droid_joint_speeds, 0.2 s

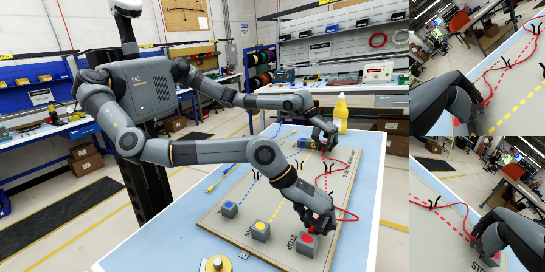R joints 49 17 -37 55 25 -54 33, 753 -119 41, -1 4 -100, 100 7 0, 4, tips 17 37 123, 24 57 124, 6 57 124, -14 43 56. L joints 34 37 -24 70 45 -54 6, 710 314 42, 0 -5 -100, -98 18 -1, 4, tips 16 -32 123, 24 -52 124, 6 -53 124, -14 -43 57. Torso joints 620. Base. Camera 829 -554 454, -61 72 -35, 79 59 -16

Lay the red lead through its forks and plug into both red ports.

[0.01, 0.01, 0.01, -0.03, 0.03, 0.03, -0.03, 1.00, 0.000, 0.000, 0.000, 0.000, 0.000, 0.000, 0.000, 0.000, 0.000, 0.000, 0.000, 0.000, 0.01, 0.01, 0.01, -0.04, 0.03, 0.01, -0.04, 1.00, 0.000, 0.000, 0.000, 0.000, 0.000, 0.000, 0.000, 0.000, 0.000, 0.000, 0.000, 0.000, 0.000, 0.000, 0.000, 0.00]
